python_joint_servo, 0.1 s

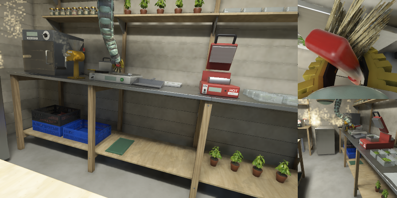R joints -24 -6 0 23 -25 -13 16, 521 49 1002, 64 -2 -77, -30 92 -27, 33. Torso joints 948. Camera -649 -575 1008, 94 27 -20, 29 -95 8
arm.servo_j([-0.426, -0.111, 0.008, 0.405, -0.440, -0.234, 0.286])
arm.gripper.move(0.033)
torso.move(0.948)

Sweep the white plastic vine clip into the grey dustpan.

arm.servo_j([-0.421, -0.110, -0.002, 0.398, -0.469, -0.225, 0.295])
arm.gripper.move(0.000)
